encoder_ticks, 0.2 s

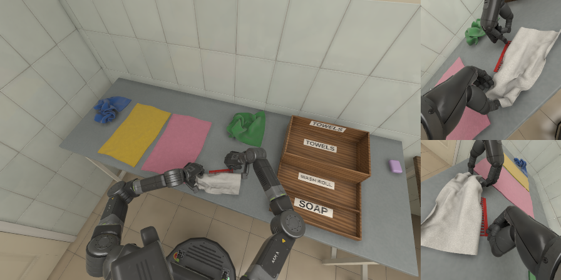R joints 80 23 -76 63 104 -67 -54, 572 -50 17, 0 1 -100, 5 100 1, 0, tips 21 44 80, 17 50 125, 6 43 75, -10 40 66, -22 39 60. L joints 51 34 -51 121 35 -90 46, 462 101 24, 0 0 -100, -96 27 0, 40, tips 15 -19 124, 21 -74 125, 4 -75 125, -12 -75 121, -27 -77 110. Torso joints 254. Base. Camera 140 -170 1010, 48 24 -84, 35 -94 -7
2959,2307,1184,2768,3232,1281,1430,0,21,44,80,17,50,125,6,43,75,-10,40,66,-22,39,60,2634,2437,1463,3419,2444,1019,2573,40,15,-19,124,21,-74,125,4,-75,125,-12,-75,121,-27,-77,110,254,0,0,2048

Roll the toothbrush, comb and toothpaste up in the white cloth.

2955,2307,1180,2766,3229,1281,1428,0,21,45,80,16,56,126,6,43,75,-10,40,66,-22,39,60,2646,2436,1471,3421,2458,1006,2572,44,15,-18,124,21,-76,125,4,-76,125,-12,-77,121,-27,-78,110,253,0,0,2048
